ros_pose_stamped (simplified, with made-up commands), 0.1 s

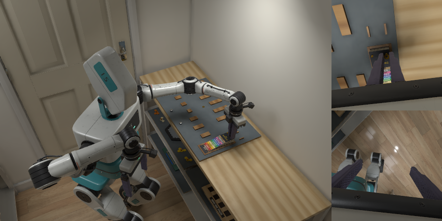R 297 -224 249, 0 0 -100, 0 -100 0, 128. L 574 328 70, 0 0 -100, 74 -68 0, 14. Base. Camera 726 -838 1308, -31 67 -68, 92 39 -3
right_pose: {position: {x: 0.2974, y: -0.2245, z: 0.2491}, orientation: {x: -1.000, y: 0.000, z: 0.000, w: 0.000}}
right_gripper: {position: 0.1280}
left_pose: {position: {x: 0.5738, y: 0.3279, z: 0.0700}, orientation: {x: 0.915, y: 0.403, z: -0.001, w: 0.000}}
left_gripper: {position: 0.0143}
base: {forward: 0.0000, left: 0.0000, turn_left: 0.000}

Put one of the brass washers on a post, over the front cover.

left_pose: {position: {x: 0.5749, y: 0.3298, z: 0.0654}, orientation: {x: 0.915, y: 0.403, z: 0.002, w: 0.000}}
left_gripper: {position: 0.0104}
